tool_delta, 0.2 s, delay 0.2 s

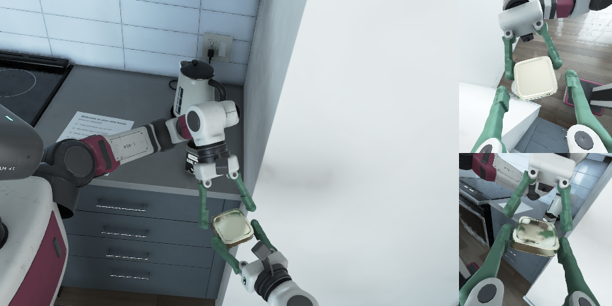R 101 646 425, -47 21 86, 88 0 48, 80. L 79 628 465, 33 73 -60, -88 0 -48, 100. Camera 1807, 9 69 72, 99 -13 0

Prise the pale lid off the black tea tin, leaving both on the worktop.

R500500500500500500491 L499501505500500500460
